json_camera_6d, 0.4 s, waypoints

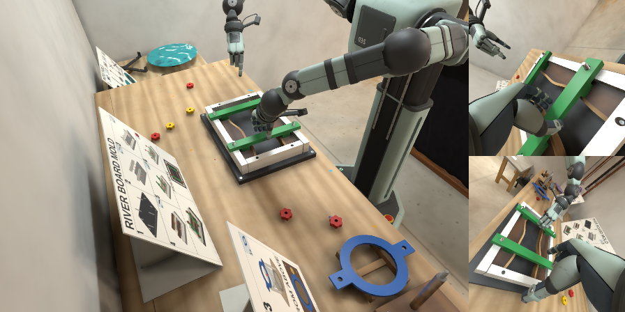R 20 -313 1046, 7 72 69, 0 69 -73, 55, tips 12 -7 104, 13 85 105, 5 36 63, -8 34 56. L 98 -76 936, 7 71 70, 28 66 -70, 33, tips 13 -16 105, 18 -62 106, 3 -62 105, -11 -63 102. Base. Camera 681, -7 -72 -69
{"right": {"position": [0.020, -0.313, 1.046], "rotation": [0.997, -0.054, -0.049, 0.001, 0.687, -0.726], "gripper": 0.055, "thumb": [0.012, -0.007, 0.104], "index": [0.013, 0.085, 0.105], "middle": [0.005, 0.036, 0.063], "ring": [-0.008, 0.034, 0.056]}, "left": {"position": [0.098, -0.076, 0.936], "rotation": [0.959, -0.241, 0.150, 0.275, 0.662, -0.697], "gripper": 0.033, "thumb": [0.013, -0.016, 0.105], "index": [0.018, -0.062, 0.106], "middle": [0.003, -0.062, 0.105], "ring": [-0.011, -0.063, 0.102]}, "base": [0.000, 0.000, 0.000]}

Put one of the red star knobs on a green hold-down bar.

{"right": {"position": [-0.009, -0.335, 1.059], "rotation": [0.979, 0.085, -0.185, -0.192, 0.686, -0.702], "gripper": 0.033, "thumb": [0.012, 0.008, 0.104], "index": [0.013, 0.071, 0.105], "middle": [0.005, 0.037, 0.062], "ring": [-0.008, 0.033, 0.056]}, "left": {"position": [0.115, -0.101, 0.865], "rotation": [0.918, -0.323, 0.232, 0.391, 0.622, -0.678], "gripper": 0.034, "thumb": [0.013, -0.016, 0.105], "index": [0.018, -0.062, 0.106], "middle": [0.003, -0.062, 0.105], "ring": [-0.011, -0.062, 0.102]}, "base": [0.000, 0.000, 0.000]}
